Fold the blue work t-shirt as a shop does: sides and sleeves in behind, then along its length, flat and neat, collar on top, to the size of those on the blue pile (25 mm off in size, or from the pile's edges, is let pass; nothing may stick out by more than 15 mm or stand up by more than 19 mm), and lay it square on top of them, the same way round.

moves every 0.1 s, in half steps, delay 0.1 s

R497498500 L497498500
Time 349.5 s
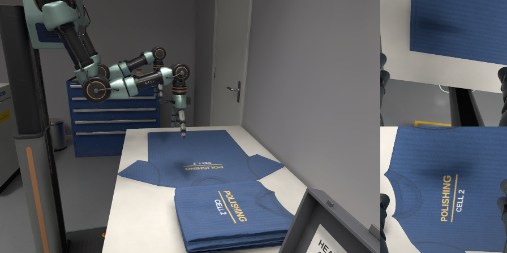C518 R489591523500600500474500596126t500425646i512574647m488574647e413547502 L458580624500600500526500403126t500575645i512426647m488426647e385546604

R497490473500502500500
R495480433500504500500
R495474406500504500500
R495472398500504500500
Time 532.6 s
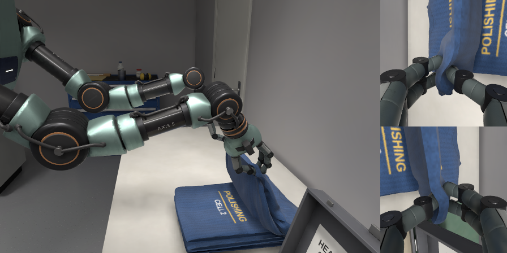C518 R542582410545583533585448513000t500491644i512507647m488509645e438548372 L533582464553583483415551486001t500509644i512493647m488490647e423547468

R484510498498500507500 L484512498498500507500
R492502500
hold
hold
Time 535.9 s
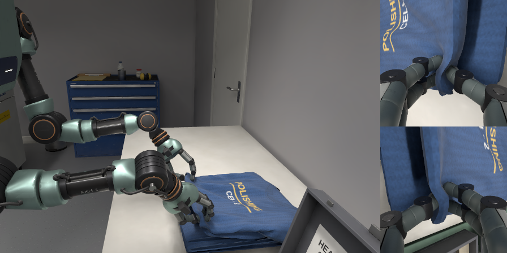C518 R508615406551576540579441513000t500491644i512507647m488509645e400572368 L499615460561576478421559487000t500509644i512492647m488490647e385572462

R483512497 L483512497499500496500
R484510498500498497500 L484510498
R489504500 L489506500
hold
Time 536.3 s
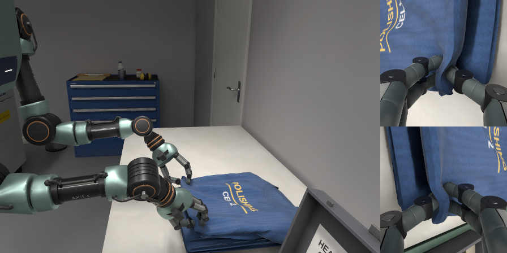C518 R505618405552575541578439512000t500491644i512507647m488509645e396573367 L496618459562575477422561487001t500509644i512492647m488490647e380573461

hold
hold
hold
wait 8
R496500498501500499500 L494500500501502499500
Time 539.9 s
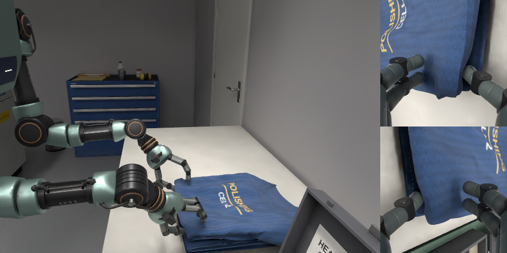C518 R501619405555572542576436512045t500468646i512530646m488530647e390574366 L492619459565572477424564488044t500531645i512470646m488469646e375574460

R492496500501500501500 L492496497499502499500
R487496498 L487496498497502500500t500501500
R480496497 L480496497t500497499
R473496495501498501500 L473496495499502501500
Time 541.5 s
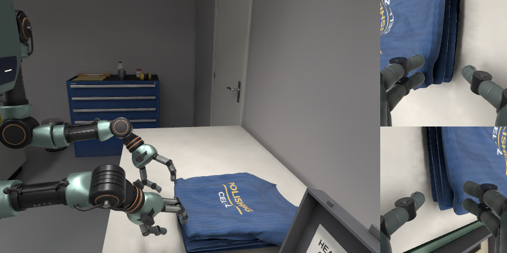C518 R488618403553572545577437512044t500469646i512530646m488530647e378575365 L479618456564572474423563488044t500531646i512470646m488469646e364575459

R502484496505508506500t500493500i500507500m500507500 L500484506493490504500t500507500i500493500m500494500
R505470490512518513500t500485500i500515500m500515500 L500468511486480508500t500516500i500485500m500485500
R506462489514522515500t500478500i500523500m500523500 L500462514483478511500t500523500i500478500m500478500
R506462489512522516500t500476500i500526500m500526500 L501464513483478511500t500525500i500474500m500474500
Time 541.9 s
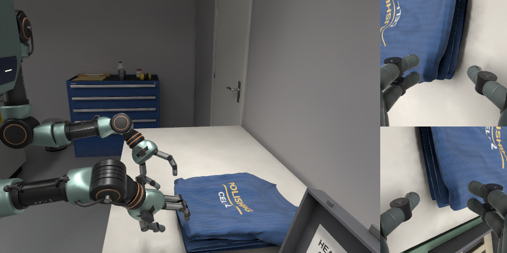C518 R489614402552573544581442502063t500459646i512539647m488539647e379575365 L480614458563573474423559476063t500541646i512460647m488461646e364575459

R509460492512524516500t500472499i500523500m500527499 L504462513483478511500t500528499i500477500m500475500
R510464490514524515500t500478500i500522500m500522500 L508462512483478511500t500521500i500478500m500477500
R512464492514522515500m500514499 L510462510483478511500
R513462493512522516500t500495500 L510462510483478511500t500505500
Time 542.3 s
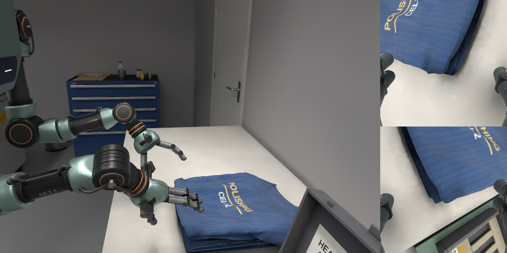C518 R491606399551575543586452481126t500428646i512570647m488572647e383575365 L481606461561575475424547456125t500572646i512430647m488429647e367575461

R511462495512522516500m500501500 L511464509485478511500m500499500
R511460495514522515500 L512462507484476509500
R514462495512522513500 L514462503483476508500
R516462496514524512500 L517462503483478508500
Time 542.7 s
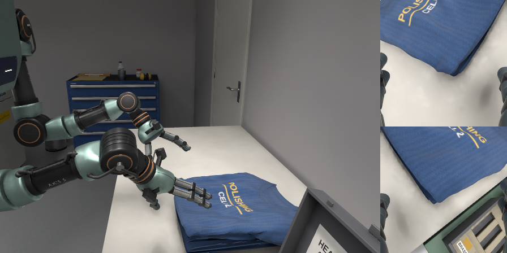C518 R494598398549577542586465463126t500425646i512574647m488574647e388574364 L484598463560576476430535438126t500575646i512426647m488426647e373575463

R519462496514524512500 L518462505484478509500
R523462498512524513500 L522460506484476509500
R525462501512522513500 L525462506484476507500
R530462502514524512500 L528462507484476507500
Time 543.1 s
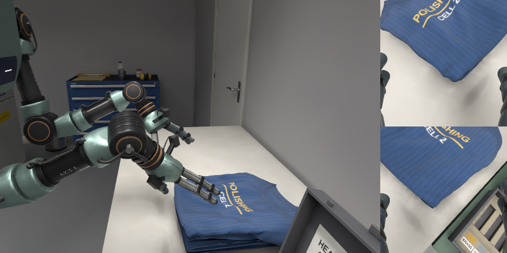C518 R499590398549577540580478445126t500425646i512574647m488574647e395573365 L489590464559577477441522423126t500575646i512426647m488426647e380573464

R532462502514524512500 L531460507483476508500
R535460503514524512500 L534460507483476508500
R538460503514524512500 L538460508484476507500
R539460504512524513500 L539460510484476507500
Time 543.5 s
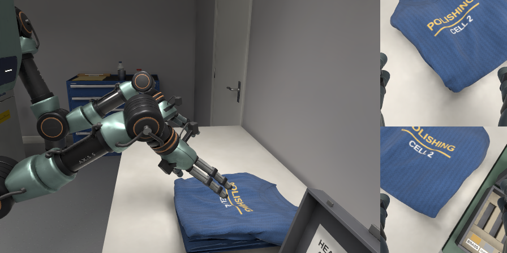C518 R508581399549578539569494427126t500425646i512574647m488574647e408570366 L498581466559578478457507410126t500575646i512426647m488426647e392570466

R542460507512522513500 L541460508484478509500
R545460507514522512500 L544460509484478509500
R548458507514524512500 L548458507484476507500
R548460507512524510500 L548460507484476507500
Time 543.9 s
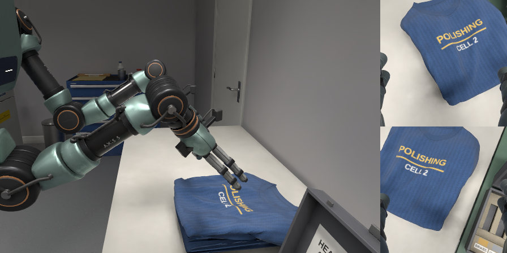C518 R517574400548579539557506418126t500425646i512574647m488574647e418565367 L506574468557579478472494404126t500575646i512426647m488426647e402565469

R551458510512524510500 L551458507484476507500
R553458510514524512500 L552458509484476507500
R553458510514524512500 L555458509484476507500
R551460510512522510500 L552460506484478507500
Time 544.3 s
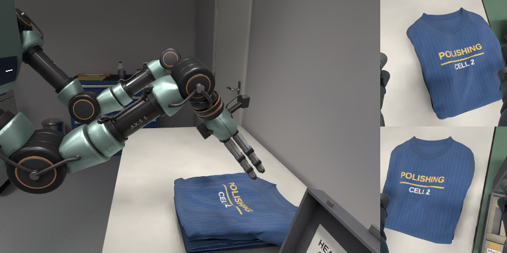C518 R529565402547580538539519410126t500425646i512574647m488574647e430557368 L518565470557580479490481402126t500575646i512426647m488426647e414557471

R531474507507514507500 L531474504490486504500
hold
R494496500 L494496500
R494496500
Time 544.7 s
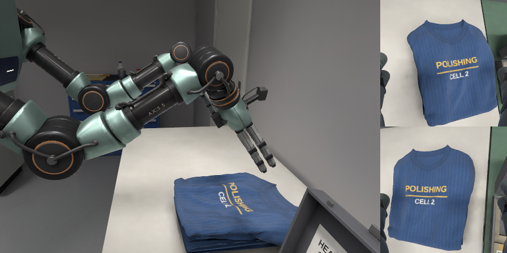C518 R535561403547580537531525408126t500425646i512574647m488574647e437550369 L525561470556580479499475403126t500575646i512426647m488426647e421550473

R496498498t500504500i500496500m500496500 L494498500t500496500i500504500m500504500
R488508490497502503500t500512500i500488500m500488500 L484508504501496504500t500488500i500512500m500512500
R475516477493506504500m500489500 L467516509500492508500
R466520466489508505500t500509499i500491499m500490499 L451520513500490511500t500491499i500510499m500510499
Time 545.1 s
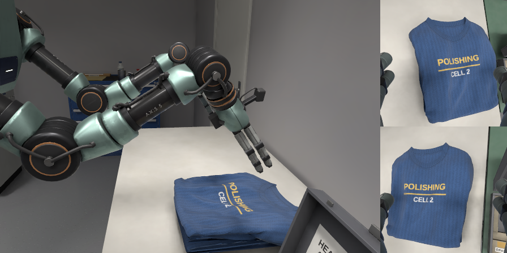C518 R533562402546581535529523407115t500433646i512565648m488566647e436551368 L522562471555581480502476403115t500567646i512435648m488434647e420551473

R457524460486508508500t500507499i500491499m500490499 L440524518500488514500t500493499i500510499m500510499
R455526457484510509500t500506500i500490500m500489500 L436528519501486516500t500494500i500510500m500511500
R452530455484510509500t500506500i500489500m500488500 L436532519499486517500t500494500i500511500m500512500
R451534453484510512500t500506500i500489500m500488500 L433534519501484518500t500493500i500512500m500512500
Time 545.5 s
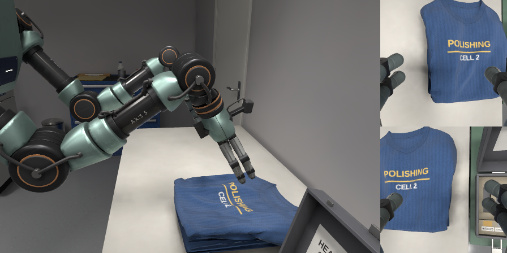C518 R524568393544587523521515403094t500442646i512554647m488553647e431556368 L509568475548587485514476404094t500558646i512447647m488447647e414557473

R451536450483512511500t500507500i500489500m500489500 L430534522501484518500t500492500i500511500m500512500
R451534450483512511500t500508500i500496500m500495500 L430532522501484518500t500492500i500510500m500505500
R451532453483512511500t500508500i500495500m500496500 L431532520501484518500t500492500i500505500m500505500
R455528455484510509500t500509500i500496500 L437530518499486517500t500491500i500503500m500504500
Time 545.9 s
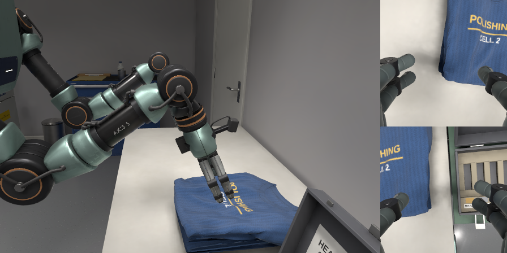C518 R514576382538592509512504401075t500451646i512544647m488542647e424561366 L494576480537592491528479406073t500549646i512460647m488458647e406563474

R459528459486510508500t500499500i500497500m500497500 L443528518499488517500t500491500
R464524465487508509500t500509499i500490499m500489499 L450522517500490514500t500496500i500507500m500506500
R471518472490506507500t500504500i500499500m500499500 L460518513501492510500t500498500i500501500m500501500
R482510484493504504500t500509499i500494499m500495499 L476510506501494507500t500494499i500504499m500504499
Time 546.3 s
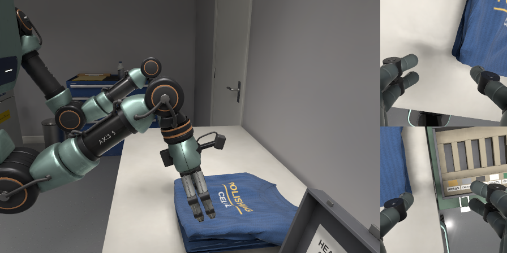C518 R506582373532595497506495400062t500458645i512537647m488536646e418565365 L482582484528596493539482409060t500541646i512464647m488463647e399566477

Rt500499500i500504500m500505500 Lt500498500i500498500m500498500
Rt500498500i500503500 L499498499500500500500m500498500
hold
Rt500499500 Lt500501500
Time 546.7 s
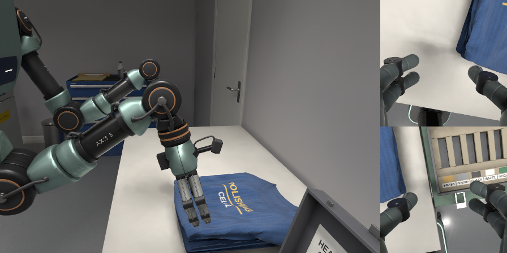C518 R504584372531595494505492400062t500459645i512539646m488539646e417566365 L480583484526596494541484410058t500538646i512463647m488463646e397567477

hold
B501502500
B504507501
B509514502
R501498504500500500500 B514521503
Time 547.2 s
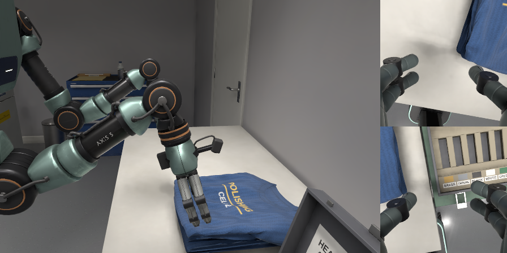C518 R504583373531595495505493400064t500459645i512540647m488540646e417566366 L480583485526596494541484410059t500539646i512463647m488462646e398567479

B518528504
B522534505
B526540505
B530545506
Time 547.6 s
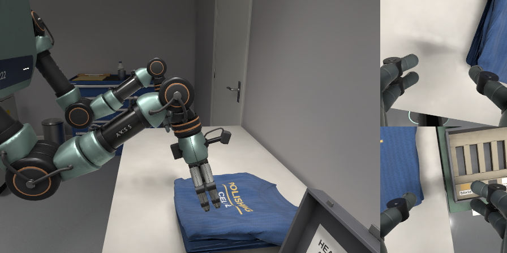C518 R511584387531595495506493400064t500459645i512540647m488540646e424566379 L486583499526596494542484411060t500539646i512463647m488462646e403567492

B532549507
L499498501 B535554508
B536556508
B537557508
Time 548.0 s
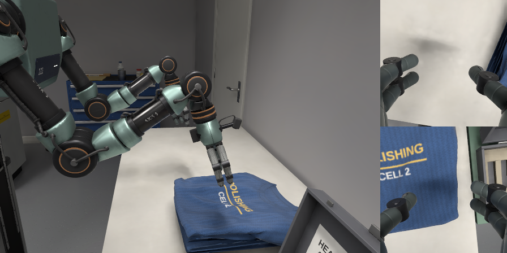C518 R522583413531595496508493401064t500459645i512540647m488540646e435566404 L494583525526596495544484411060t500539646i512463647m488462646e411567516

B538559508
B538558508
B537557508
B535555508
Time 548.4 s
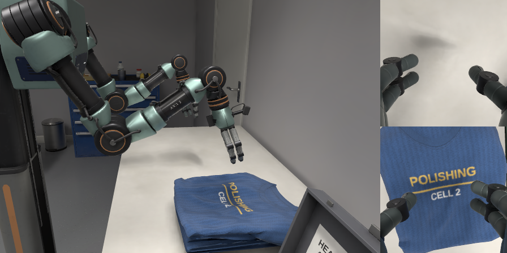C518 R534583446531595496510493401064t500459645i512540647m488540646e447566434 L504583557526596495546483413060t500539646i512463647m488462646e421567546

B533552507
B532549507
B529544506
B526540506
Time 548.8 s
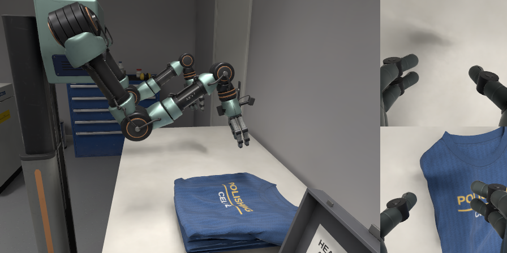C518 R544583476531595497513493401064t500459645i512540647m488540646e457566461 L511583586526596496548483414060t500539646i512463647m488462646e429567572

B522534505
B518527504
B513519503
B508513502
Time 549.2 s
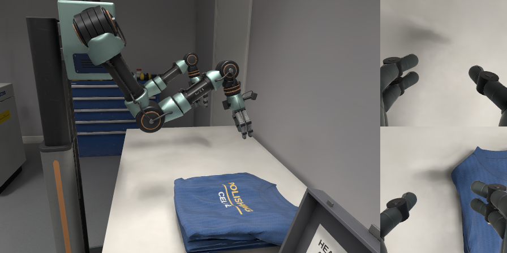C518 R550583496531595497514492401064t500459645i512540647m488540646e464566479 L516584605526596496549483414060t500539646i512463647m488462646e433567590

B504506501
hold
hold
hold
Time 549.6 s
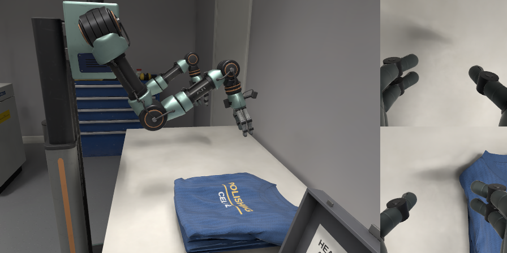C518 R552583500531595497515493401064t500459645i512540647m488540646e465566483 L517583609526596496549483415060t500539646i512463647m488462646e435567594

hold
hold
hold
hold
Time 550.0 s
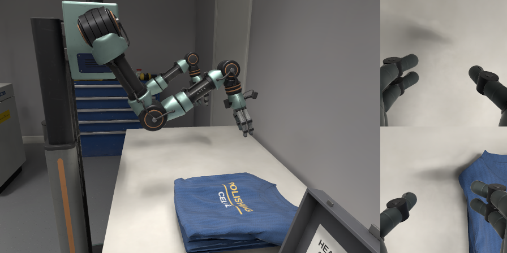C518 R552583499531595498515493401064t500459645i512540647m488540646e466566483 L517583609526596497549484415060t500539646i512463647m488462646e435567594

hold
R500510497493502501500
R503524497486502502500
R506532500481504504500
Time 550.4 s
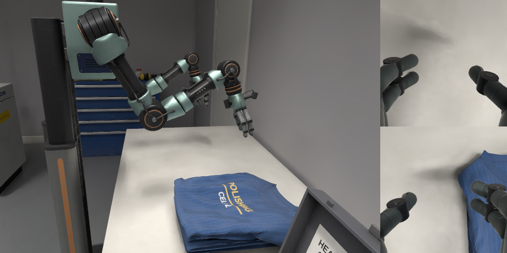C518 R552584499531595495514491401064t500459645i512540647m488540646e465566484 L517583609526596497549484415060t500539646i512463647m488462646e435567594

R507538499479506504500
R509542497477506505500
R509546495476506506500
R509546495474506505500
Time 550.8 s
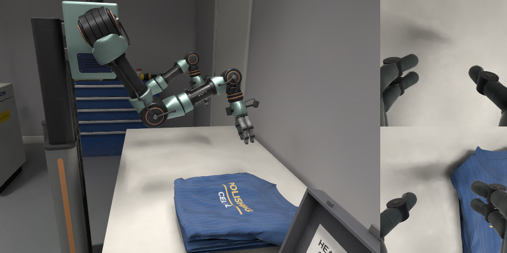C518 R554593498527594479511476404064t500459645i512540647m488540646e466564490 L517583609526596497549483415060t500539646i512463647m488462646e435567594

R509546495474506505500
R507542496476504503500
R506540497477504502500
R506536497480504502500
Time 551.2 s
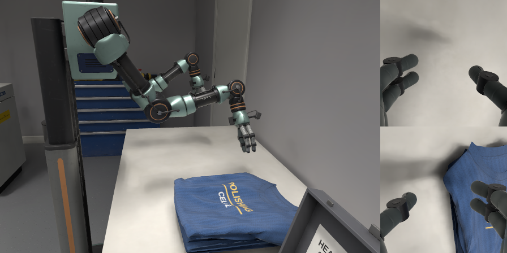C518 R556603497521589461509458410064t500459645i512540647m488540646e468561494 L517583609526596497549484415060t500539646i512463647m488462646e435567594

R504526496486504502500
R502514496491502503500
R499504499
hold
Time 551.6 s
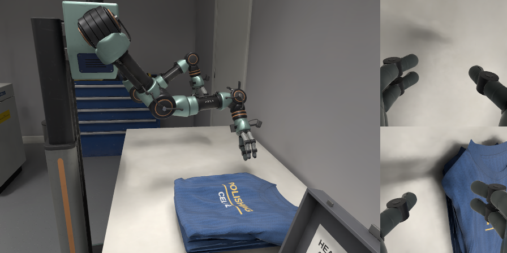C518 R557610496518584450507448415064t500459645i512540647m488540646e472558496 L517583609526596497549483415060t500539646i512463647m488462646e435567594

hold
R496512484497500500500
R497528470492500500500t500504500i500497500m500497500
R497532465492502500500t500502500i500498500m500498500
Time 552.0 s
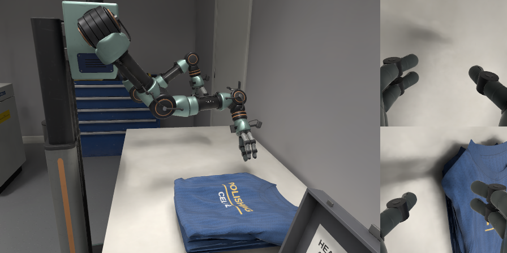C518 R557611495518584449507447415064t500459645i512540647m488540646e472558495 L517583609526596496549483415060t500539646i512463647m488462646e435567594

R497530467492502500500t500504500i500496500m500497500
R495528472490500501500t500500501i500500501m500499500
R495526474492500500500t500499500i500501500
R495526477493500498500t500499500i500501500
